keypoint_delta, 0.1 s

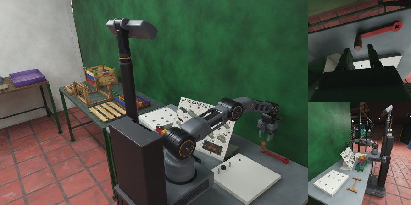R 606 805 1229, -1 100 0, 54 0 -84, 42. Base. Camera 918, -3 40 92, 100 7 0

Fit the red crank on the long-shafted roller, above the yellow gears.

R499504501 B500500500
